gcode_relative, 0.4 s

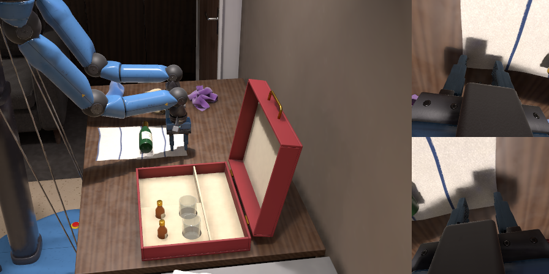R 569 -71 30, 0 0 -100, 100 -1 0, 44. L 568 137 30, 0 0 -100, -100 1 0, 44. Base. Camera 431 -1816 1172, 12 84 -53, 99 -13 1

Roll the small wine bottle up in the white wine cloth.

T1 G91 G1 X-0.9 Y-1.4 Z-15.9
T2 G91 G1 X-2.1 Y-0.8 Z-15.9
